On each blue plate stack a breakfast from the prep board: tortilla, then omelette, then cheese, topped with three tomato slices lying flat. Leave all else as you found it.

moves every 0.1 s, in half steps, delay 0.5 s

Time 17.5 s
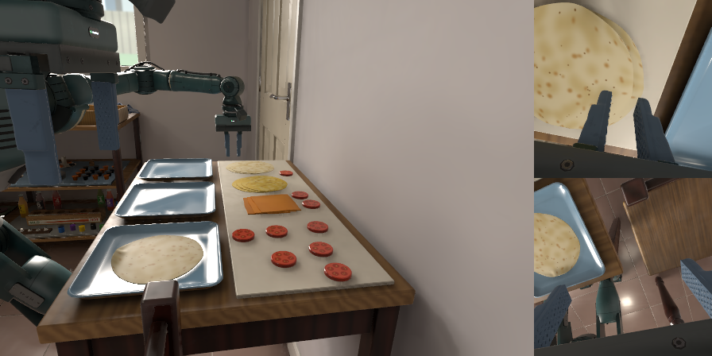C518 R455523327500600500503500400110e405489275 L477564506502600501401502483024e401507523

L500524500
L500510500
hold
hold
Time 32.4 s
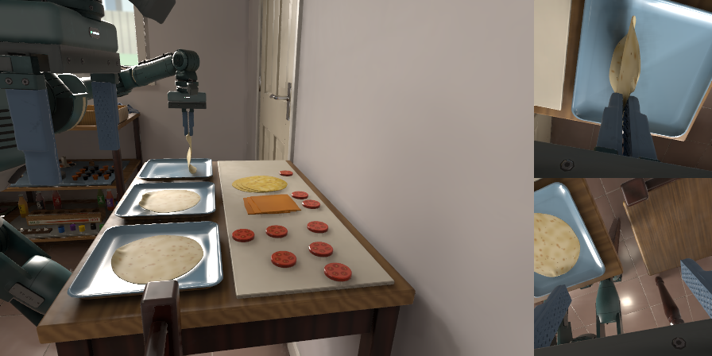C518 R455523327500600500503500400110e405489275 L439550499500600500401500483004e371515531

L455548491e453534489
L461540492e459528488
L471530493
L482520496500500500513
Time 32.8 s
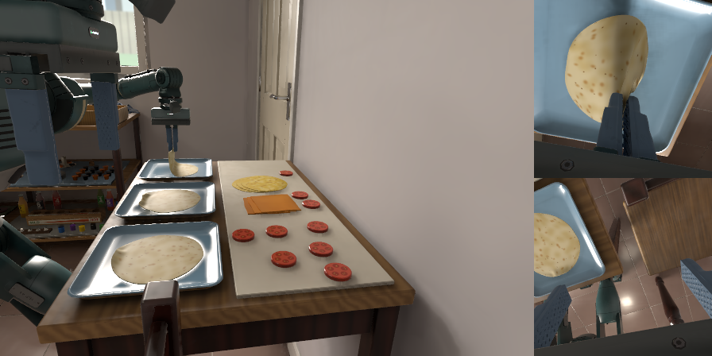C518 R455523327500600500503500400110e405489275 L427563497500600500401500483004e359523531

hold
hold
L500498500
hold
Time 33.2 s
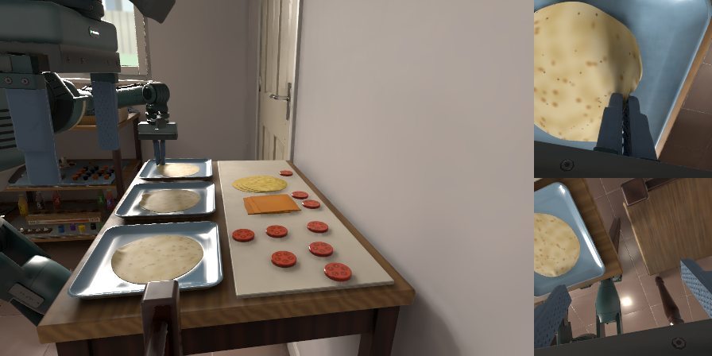C518 R455522327500600500503500400110e405489275 L418573496500600500401500483004e350529529

hold
hold
L502486500
L506472499500500500507
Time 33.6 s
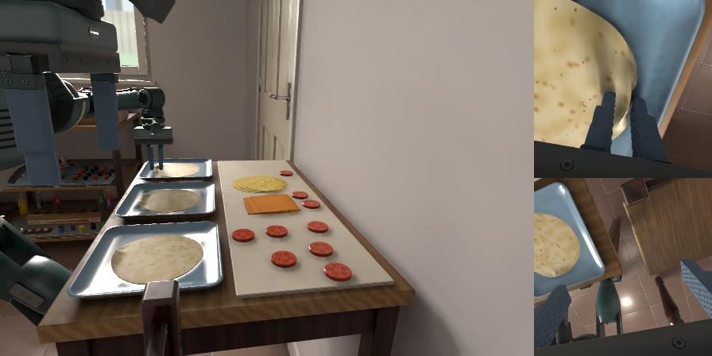C518 R455523327500600500503500400110e405489275 L417574495500600500401500483017e349529528

L525464491
L546468481
L571478471
L588490465
L595494462
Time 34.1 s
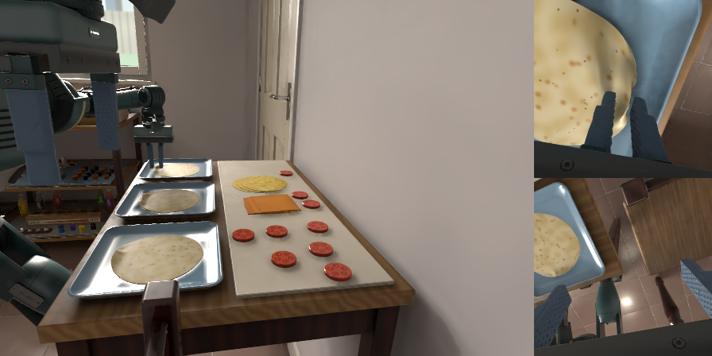C518 R455523327500600500503500400110e405489275 L417571495500600500401500483019e350529529

L597496462500500498500
L597496460e605442477
L597496460e602448469
L599494462e597458462
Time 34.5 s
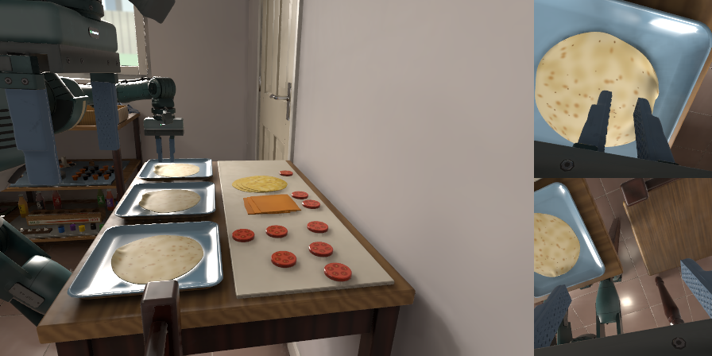C518 R455523327500600500503500400110e405489275 L433566488500600500401500483024e368518531

L597496462500500498500e591466455
L597496462
L597494462
L594496464
